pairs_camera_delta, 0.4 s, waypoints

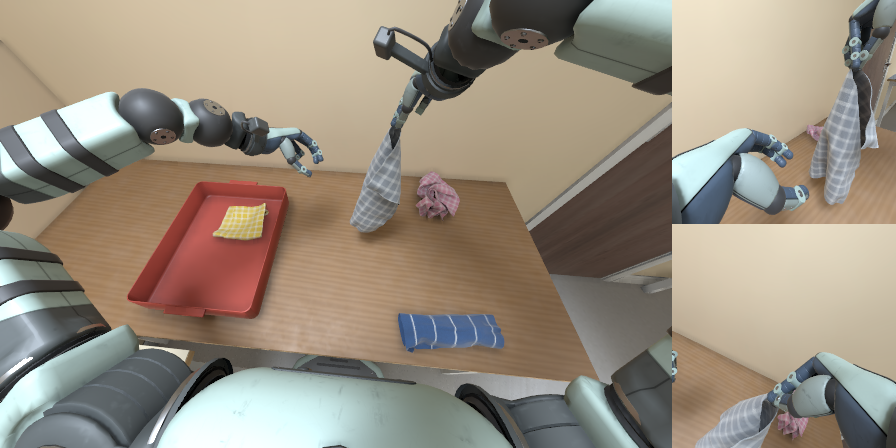R 111 -183 402, -29 46 84, 32 -78 54, 0, tips 10 37 104, 18 35 103, 5 44 105, -8 37 47. L -51 -128 485, 62 62 48, -36 77 -53, 34, tips 12 -16 104, 20 -63 106, 5 -63 105, -8 -34 55. Base. Head 5 55. Camera 639, 0 -57 -82

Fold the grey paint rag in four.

R: position x=+0 y=-1 z=+0 rotation rx=+0.0 ry=+0.2 rz=+0.8 thumb thumb_x=+5 thumb_y=+19 thumb_z=-9 index index_x=-1 index_y=-5 index_z=-3 middle middle_x=-1 middle_y=-9 middle_z=-5 ring ring_x=+0 ring_y=+0 ring_z=+0 | L: position x=+2 y=+0 z=-1 rotation rx=-0.4 ry=-0.1 rz=-0.9 grip=+1 thumb thumb_x=+0 thumb_y=+0 thumb_z=+0 index index_x=+0 index_y=+0 index_z=+0 middle middle_x=+0 middle_y=+0 middle_z=+0 ring ring_x=+0 ring_y=+0 ring_z=+0 | base forward=+0 left=+0 turn_left=+0.0
